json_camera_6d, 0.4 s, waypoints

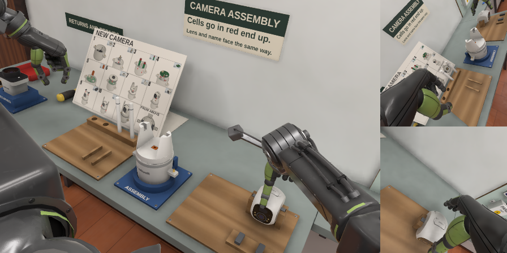R 196 145 721, -7 83 55, 55 -43 72, 96, tips 15 -12 123, 21 106 124, 3 106 125, -12 107 122, -27 101 104. L -362 -126 815, -8 83 56, -92 15 -35, 15, tips 15 -26 124, 15 -68 126, 6 -43 74, -10 -40 66, -21 -39 60. Base. Camera 608, 7 -83 -55
{"right": {"position": [0.196, 0.145, 0.721], "rotation": [-0.835, -0.353, 0.422, 0.545, -0.433, 0.718], "gripper": 0.096, "thumb": [0.015, -0.012, 0.123], "index": [0.021, 0.106, 0.124], "middle": [0.003, 0.106, 0.125], "ring": [-0.012, 0.107, 0.122], "little": [-0.027, 0.101, 0.104]}, "left": {"position": [-0.362, -0.126, 0.815], "rotation": [0.373, 0.541, -0.754, -0.925, 0.149, -0.350], "gripper": 0.015, "thumb": [0.015, -0.026, 0.124], "index": [0.015, -0.068, 0.126], "middle": [0.006, -0.043, 0.074], "ring": [-0.010, -0.040, 0.066], "little": [-0.021, -0.039, 0.060]}, "base": [0.000, 0.000, 0.000]}

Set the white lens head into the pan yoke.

{"right": {"position": [0.194, 0.161, 0.733], "rotation": [-0.835, -0.353, 0.422, 0.546, -0.433, 0.717], "gripper": 0.091, "thumb": [0.015, -0.006, 0.125], "index": [0.021, 0.103, 0.125], "middle": [0.004, 0.103, 0.125], "ring": [-0.012, 0.105, 0.122], "little": [-0.028, 0.104, 0.102]}, "left": {"position": [-0.362, -0.125, 0.815], "rotation": [0.372, 0.541, -0.754, -0.925, 0.149, -0.350], "gripper": 0.015, "thumb": [0.015, -0.026, 0.124], "index": [0.015, -0.068, 0.125], "middle": [0.006, -0.044, 0.075], "ring": [-0.010, -0.040, 0.066], "little": [-0.021, -0.039, 0.060]}, "base": [0.000, 0.000, 0.000]}
